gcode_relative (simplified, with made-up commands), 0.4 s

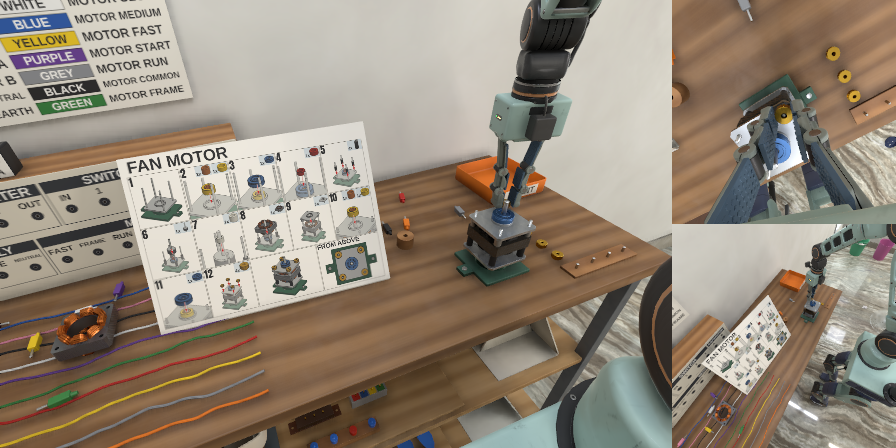R 440 -224 132, 0 0 -100, -27 -96 0, 19. Base. Camera 16 244 489, 77 -24 -59, -33 -94 -6

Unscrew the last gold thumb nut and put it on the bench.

G91 G1 X-0.1 Y0.0 Z-0.5 A0.0 B0.0 C6.1 S8.7
